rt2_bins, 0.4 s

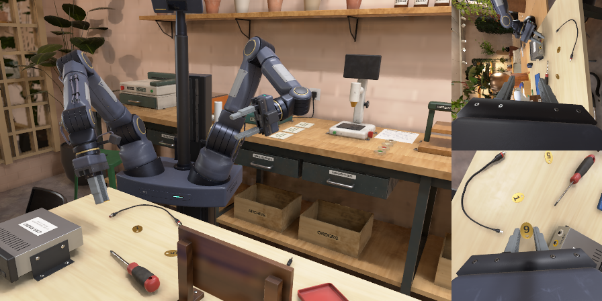R 535 -7 90, 17 35 -92, 95 21 25, 28. L 350 325 276, 67 -70 -26, -16 20 -97, 50. Camera 1319 574 516, -92 -27 -30, -28 96 1

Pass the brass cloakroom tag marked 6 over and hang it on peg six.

0 121 143 142 144 107 173 195 148 112 119 160 93 93 139
